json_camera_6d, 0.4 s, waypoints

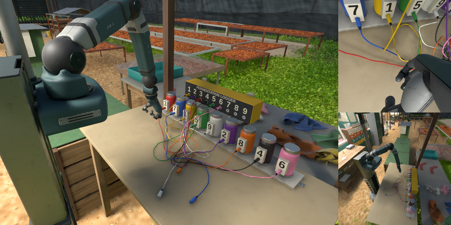R -113 17 1186, -53 59 61, 80 59 12, 22, tips 16 21 106, 16 73 108, 6 43 74. Base. Camera 1540, 0 -89 -46
{"arm": {"position": [-0.113, 0.017, 1.186], "rotation": [0.294, -0.548, 0.783, 0.797, 0.593, 0.116], "gripper": 0.022, "thumb": [0.016, 0.021, 0.106], "index": [0.016, 0.073, 0.108], "middle": [0.006, 0.043, 0.074]}, "base": [0.000, 0.000, 0.000]}

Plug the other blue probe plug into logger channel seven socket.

{"arm": {"position": [-0.093, 0.058, 1.090], "rotation": [-0.219, -0.425, 0.879, 0.764, 0.485, 0.425], "gripper": 0.022, "thumb": [0.016, 0.021, 0.106], "index": [0.016, 0.073, 0.108], "middle": [0.006, 0.044, 0.073]}, "base": [0.000, 0.000, 0.000]}
